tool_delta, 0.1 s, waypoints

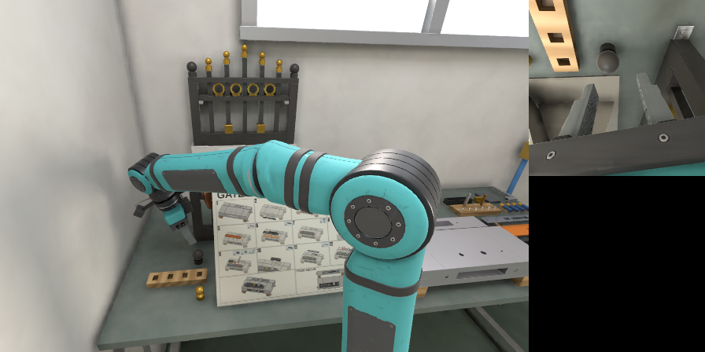R -205 514 639, 32 94 12, -38 1 92, 46. Base. Camera 615, 1 44 90, 100 -3 0

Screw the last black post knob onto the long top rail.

R503488519498515499500 B500500500
